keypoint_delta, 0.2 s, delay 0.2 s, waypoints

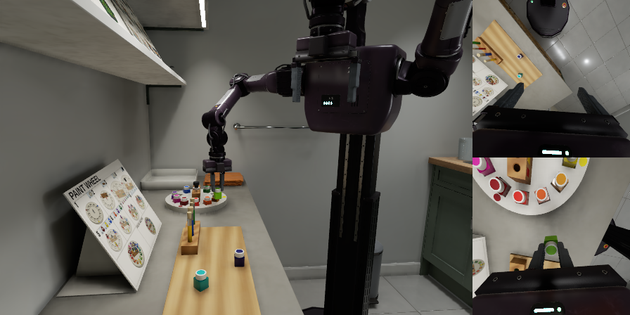R -75 345 1158, 0 100 -1, 93 0 37, 25. L 182 -17 626, 0 100 0, 78 0 -63, 110. Base. Camera 470, 0 18 98, 100 -1 0

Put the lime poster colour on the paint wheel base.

R488498614523501508475501494 L501501499499499501499499501 B500500500
